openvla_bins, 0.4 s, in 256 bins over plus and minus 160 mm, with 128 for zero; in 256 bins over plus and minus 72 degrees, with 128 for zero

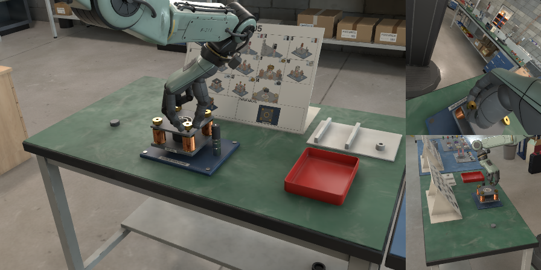R -36 -31 1011, 5 88 47, -100 5 2, 17, tips 19 38 148, 31 73 150, 8 74 149, -14 51 68. Base. Camera 565, -5 -88 -47

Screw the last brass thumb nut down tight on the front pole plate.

128 131 130 129 152 140 3 127 129 128 128 128 128 128 128 128 128 128 128 128 128 128
